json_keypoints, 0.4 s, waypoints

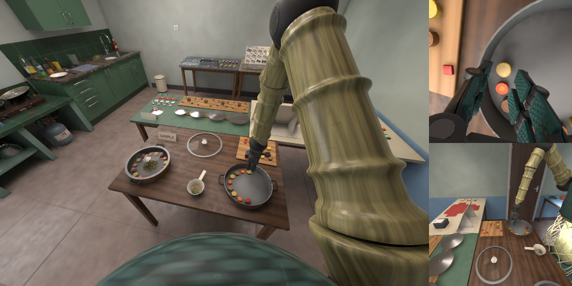R 660 -253 94, 16 -7 -99, -92 36 -17, 34. Camera 131 -4 803, 72 -3 -69, -4 -100 0
{"arm": {"points": [641.4, -245.4, 212.6, 685.3, -263.1, 99.0, 635.4, -243.3, 89.7]}}

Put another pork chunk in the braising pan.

{"arm": {"points": [710.5, -278.6, 213.3, 744.6, -296.5, 96.5, 696.6, -271.4, 91.2]}}
